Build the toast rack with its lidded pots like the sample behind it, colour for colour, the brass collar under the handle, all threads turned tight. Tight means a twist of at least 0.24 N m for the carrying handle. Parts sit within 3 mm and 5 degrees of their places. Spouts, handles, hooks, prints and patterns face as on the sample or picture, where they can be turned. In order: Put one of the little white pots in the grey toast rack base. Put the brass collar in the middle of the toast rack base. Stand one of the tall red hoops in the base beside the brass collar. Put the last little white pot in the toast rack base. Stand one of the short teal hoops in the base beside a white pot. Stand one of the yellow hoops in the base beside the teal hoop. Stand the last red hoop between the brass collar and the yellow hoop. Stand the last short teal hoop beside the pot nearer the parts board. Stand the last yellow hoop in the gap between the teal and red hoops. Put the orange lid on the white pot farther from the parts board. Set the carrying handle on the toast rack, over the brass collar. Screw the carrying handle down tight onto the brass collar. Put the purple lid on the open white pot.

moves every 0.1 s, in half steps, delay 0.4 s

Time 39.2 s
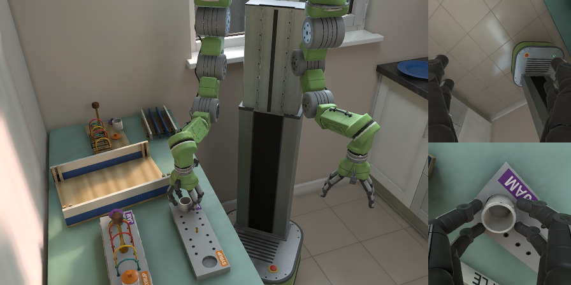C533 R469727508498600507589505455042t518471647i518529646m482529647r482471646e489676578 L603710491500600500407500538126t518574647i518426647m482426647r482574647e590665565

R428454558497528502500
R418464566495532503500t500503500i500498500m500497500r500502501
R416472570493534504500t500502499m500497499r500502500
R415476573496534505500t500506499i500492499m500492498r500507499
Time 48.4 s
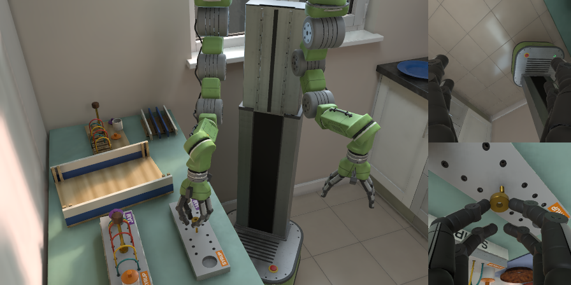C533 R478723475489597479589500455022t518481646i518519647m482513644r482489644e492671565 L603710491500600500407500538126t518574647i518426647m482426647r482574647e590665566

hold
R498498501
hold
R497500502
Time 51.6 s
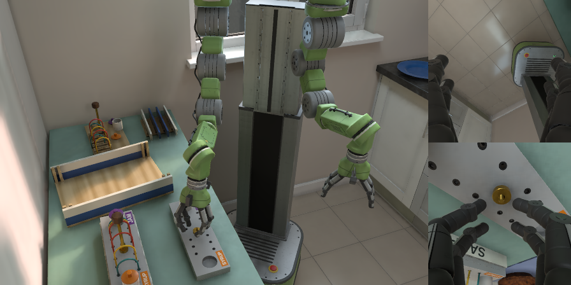C533 R477727475490597478590499456033t518476647i518525647m482524647r482476647e492671566 L603710491500600500407500538126t518574647i518426647m482426647r482574647e590665565

R484458519502502499500
R471456537502506499500
R452460555502510499500
R437468573503512501500
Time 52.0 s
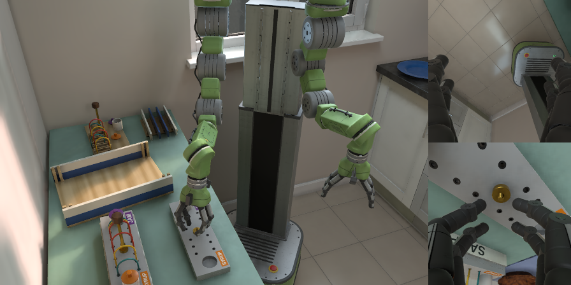C533 R477724475490597478590499456033t518476647i518524647m482524647r482476647e492671566 L603710491500600500407500538126t518574647i518426647m482426647r482574647e590665566

R430474580503512501500
R428480581502512499500
R426486582502512499500
R427488584504512500500t500504500i500497500m500497500r500503500
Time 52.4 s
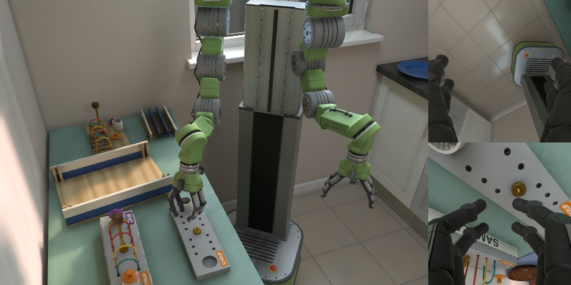C533 R468715486489597479587499450033t518476647i518524647m482524647r482476647e489674573 L603710491500600500407500538126t518574647i518426647m482426647r482574647e590665565

R427488584504512500500t500506500i500495500m500494500r500505500
R429486583503512501500t500506500i500495500r500505500
R429488583503512501500t500506500i500495500m500494500r500505500
R429488583504512500500i500495500m500495500r500505500
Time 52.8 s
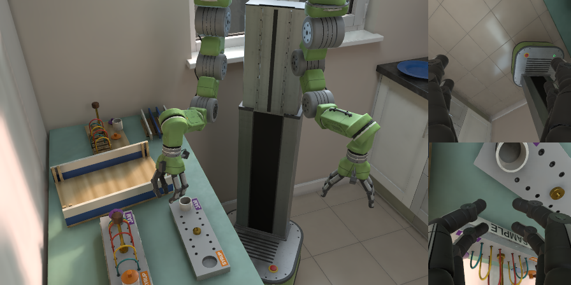C533 R453712504488597481582499443031t518477647i518524647m482524647r482476647e486677583 L603710491500600500407500538126t518574647i518426647m482426647r482574647e590665565

R428490586504510500500t500502499i500498499m500497499r500502499
R428488586502510499500t500506498i500492498m500492497r500507498
R430490585502512499500t500501500i500499500m500498500r500501500
R433490586503512501500t500504499i500495499m500495499r500505499
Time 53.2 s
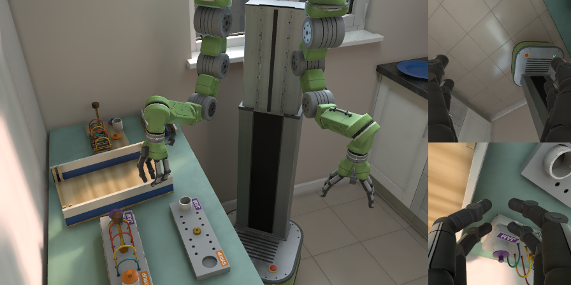C533 R438709521487598484577499436017t518485647i518518647m482517647r482483647e484679592 L603710491500600500407500538126t518574647i518426647m482426647r482574647e590665565

R433488586503510501500t500498501i500501501m500502501r500499501
R434488587503510501500
R436490588503512501500t500497501m500503501
R437490590503512501500
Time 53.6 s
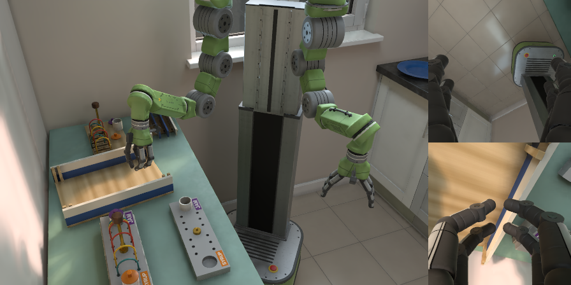C533 R424707539487598485572499431010t518488646i518513646m482512646r482486646e481678598 L603710491500600500407500538126t518574647i518426647m482426647r482574647e590665565

R439490589503510498500
R439488589502510499500
R439488589502512499500
R440488590503512501500
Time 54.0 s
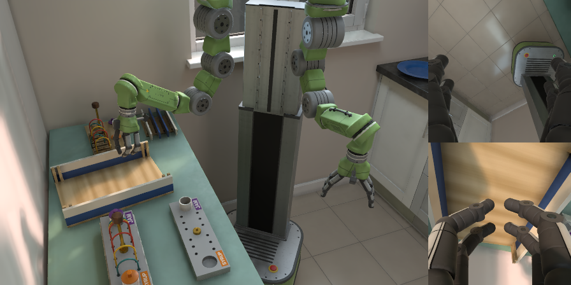C533 R410705558486598487566499425012t518486647i518514646m482514646r482486646e478677602 L603710491500600500407500538126t518574647i518426647m482426647r482574647e590665565

R443488591503510501500
R443488591503510501500
R443490591502512499500
R443490591502512499500
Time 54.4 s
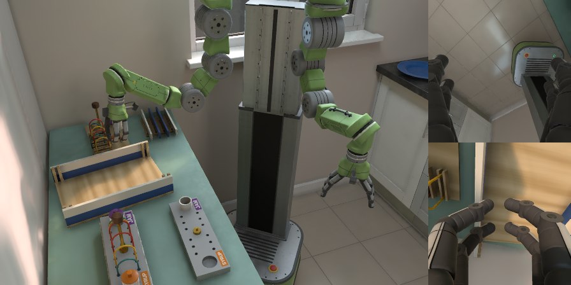C533 R397702578487599489560499420013t518486647i518514646m482514646r482486646e471675605 L603710491500600500407500538126t518574647i518426647m482426647r482574647e590665565

R445490590503512501500
R446492592503512501500
R446494592502512499500
R446496592502512499500
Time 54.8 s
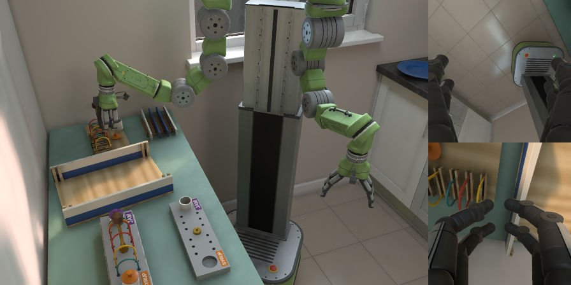C533 R385700597487599491553499415013t518486647i518514646m482514646r482486646e462671610 L603710491500600500407500538126t518574647i518426647m482426647r482574647e590665565

R449504585503512501500
R454514575503510501500
R468524552503508501500
R485530530
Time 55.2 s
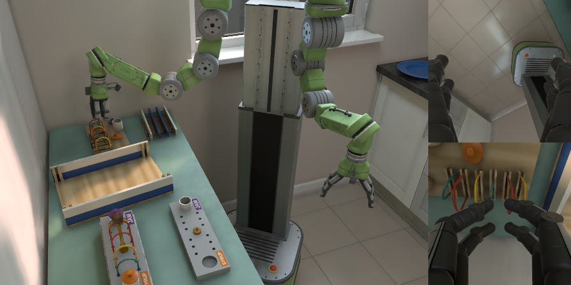C533 R373700617488599493546499411013t518486647i518514646m482514646r482486646e451666616 L603710491500600500407500538126t518574647i518426647m482426647r482574647e590665565

R496522512501502502500
hold
hold
hold
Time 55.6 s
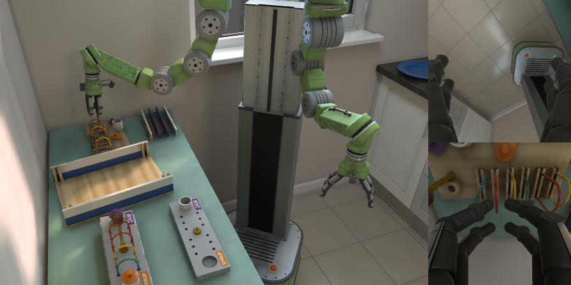C533 R365705629488599495541500409013t518486647i518514646m482514646r482486646e446664621 L603710492500600500407500538126t518574647i518426647m482426647r482574647e590665565

hold
hold
R504498500
R507498500
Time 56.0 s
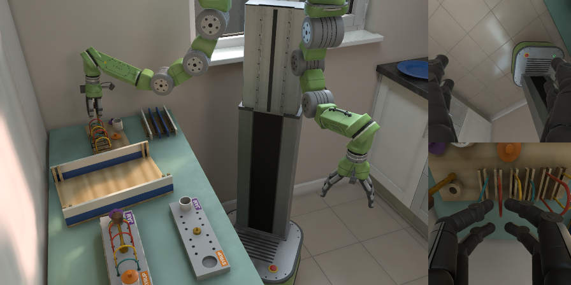C533 R365706629488599495540500408013t518486647i518514646m482514646r482486646e446664621 L603710491500600500407500538126t518574647i518426647m482426647r482574647e590665565

hold
hold
R503498501
hold
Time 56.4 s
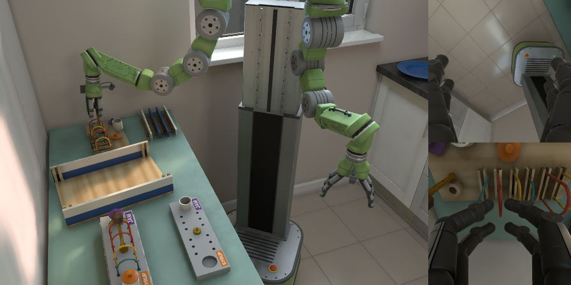C533 R365706629488599495540500409013t518486647i518514646m482514646r482486646e446665621 L603710492500600500407500538126t518574647i518426647m482426647r482574647e590665565

R503506501
R503520501498498501500
R503530501
R501530502
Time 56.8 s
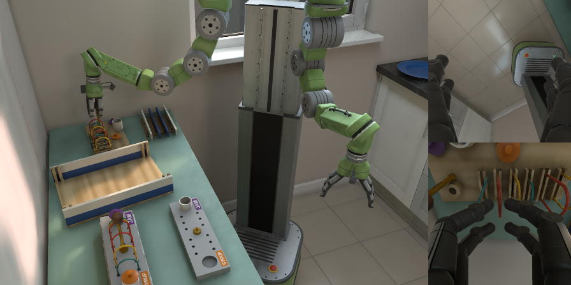C533 R365706629488599495540500408013t518486647i518514646m482514646r482486646e446665621 L603710492500600500407500538126t518574647i518426647m482426647r482574647e590665565

R501522502
hold
R503500501
hold
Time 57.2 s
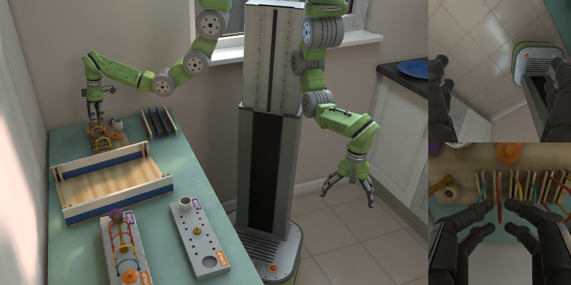C533 R365712629488599494541500409013t518486647i518514646m482514646r482486646e447666621 L603710492500600500407500538126t518574647i518426647m482426647r482574647e590665565

Rt500505500i500495500m500495500r500505500
hold
Rt500505500i500495500m500495500r500505500
Rt500505500i500495500m500495500r500505500
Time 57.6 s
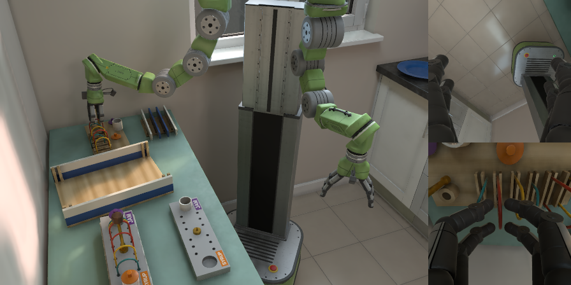C533 R365713629487599494541500409013t518486647i518514646m482514646r482486646e448667621 L603710492500600500407500538126t518574647i518426647m482426647r482574647e590665565

Rt500505500i500498500m500495500r500505500
Rt500502499i500496499m500497499r500503499
Rt500505497i500491496m500492496r500507496
Rt500507496i500488494m500489494r500510495
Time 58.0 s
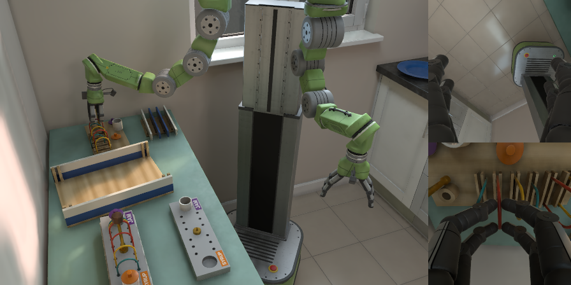C533 R365713629487599494541500409003t518491647i518510647m482509647r482491647e448667621 L603710492500600500407500538126t518574647i518426647m482426647r482574647e590665565

R501490502i500489495m500490495
R500478504r500509496
R501466506500502500500i500491496m500491496
R501462506
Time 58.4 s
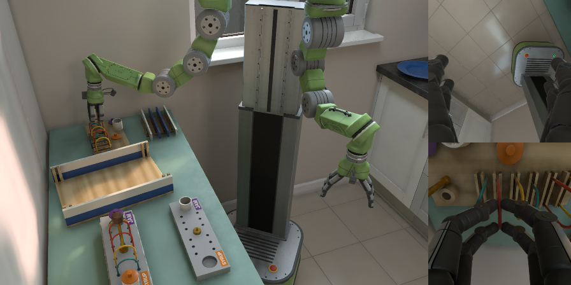C533 R365713629487599494541500409000t518492647i518508647m482508646r482492646e448667621 L603710492500600500407500538126t518574647i518426647m482426647r482574647e590665565

R502470503
R501484502
hold
R503498501
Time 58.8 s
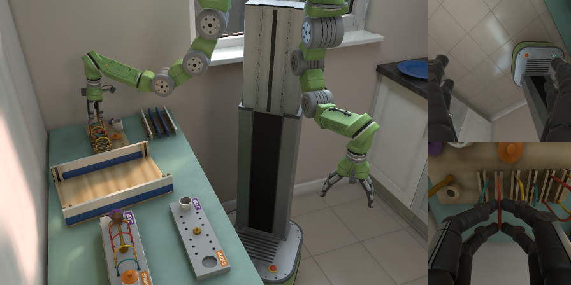C533 R365707630487599494540500408000t518492647i518508647m482508646r482492646e446665621 L603710492500600500407500538126t518574647i518426647m482426647r482574647e590665565

hold
R503486498
R506464494
R513442483
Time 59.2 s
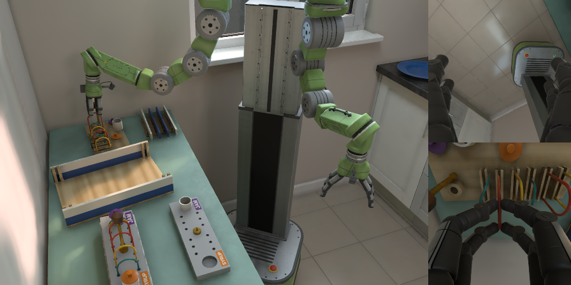C533 R365706630487599494540500408000t518492647i518508647m482508646r482492646e446664621 L603710492500600500407500538126t518574647i518426647m482426647r482574647e590665565

R521428466
R528428450
R533434438
R538444428499502498500
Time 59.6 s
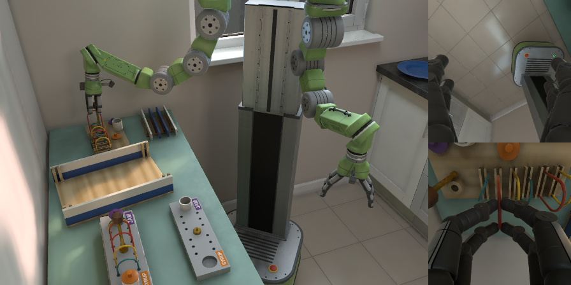C533 R366699628487599494540500408000t518492647i518508647m482508646r482492646e446663621 L603710492500600500407500538126t518574647i518426647m482426647r482574647e590665565

R545454416
R554466408
R559480405
R563492403497502499500
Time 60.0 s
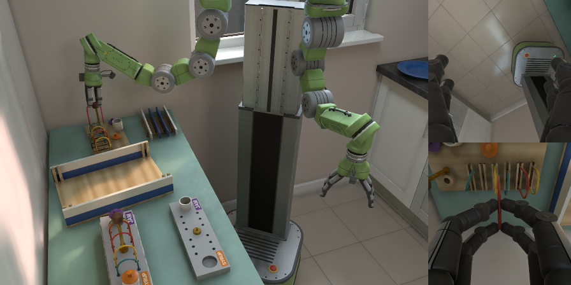C533 R372685615487599495540500408000t518492647i518508647m482508646r482492646e448659615 L603710492500600500407500538126t518574647i518426647m482426647r482574647e590665565

R564502405
R565508407
R567512410
R570514411
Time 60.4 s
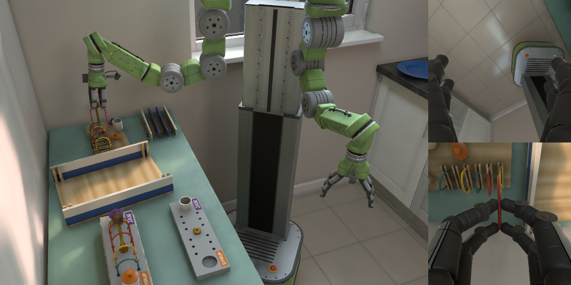C533 R383681595487599494539500408000t518492647i518508647m482508646r482492646e458656608 L603710491500600500407500538126t518574647i518426647m482426647r482574647e590665565

R571514412
R572512414
R573512416499502498500
R576512417
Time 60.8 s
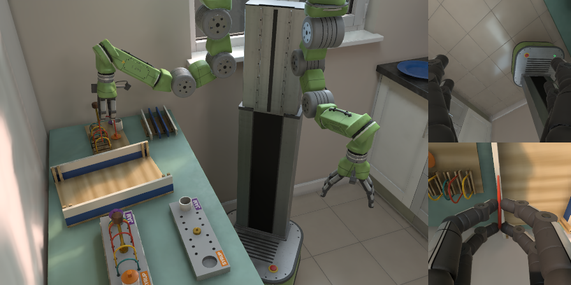C533 R397683575487599494538500408000t518492647i518508647m482508646r482492646e468659602 L603710491500600500407500538126t518574647i518426647m482426647r482574647e590665565

R576510417
R577508418
R578506420496500498500
R579506422
